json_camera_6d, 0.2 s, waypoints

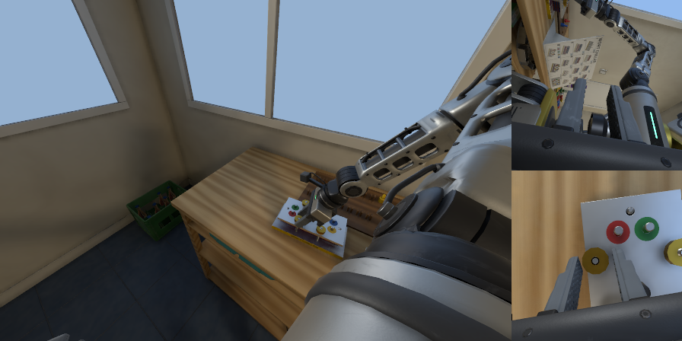R 146 156 553, -41 62 67, 40 -54 74, 35. L -251 234 220, 92 -23 32, 0 -80 -59, 25. Base. Camera 1320, 0 -81 -59
{"right": {"position": [0.146, 0.156, 0.553], "rotation": [-0.822, -0.568, 0.022, 0.395, -0.542, 0.741], "gripper": 0.035}, "left": {"position": [-0.251, 0.234, 0.220], "rotation": [-0.396, -0.547, 0.738, 0.002, -0.804, -0.595], "gripper": 0.025}, "base": [0.000, 0.000, 0.000]}

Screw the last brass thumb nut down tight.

{"right": {"position": [0.145, 0.156, 0.554], "rotation": [-0.871, -0.477, 0.117, 0.395, -0.540, 0.743], "gripper": 0.035}, "left": {"position": [-0.250, 0.234, 0.221], "rotation": [-0.396, -0.547, 0.738, 0.002, -0.804, -0.595], "gripper": 0.025}, "base": [0.000, 0.000, 0.000]}
